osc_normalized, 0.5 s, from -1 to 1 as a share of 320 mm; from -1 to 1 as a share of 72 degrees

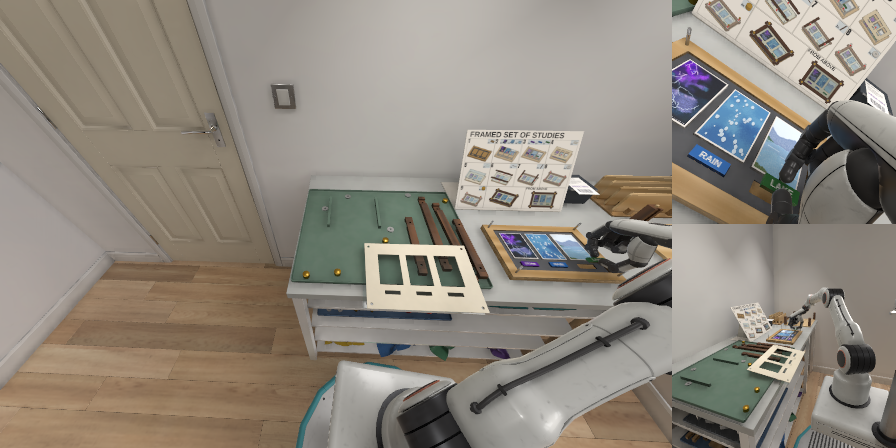R 532 -556 50, -3 3 -100, 100 8 -3, 1, tips 24 50 155, 26 81 157, 9 64 89, -14 61 79, -31 60 72. Base. Camera 22 166 609, 70 10 -71, 15 -99 0

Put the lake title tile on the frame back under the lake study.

[0.000, -0.002, -0.030, 0.000, 0.000, 0.000, 0.99, 0.000, 0.000, 0.000, 0.000, 0.000, 0.000, 0.000, 0.000, 0.000, 0.000, 0.000, 0.000, 0.000, 0.000, 0.000, 0.000, 0.000, 0.000]
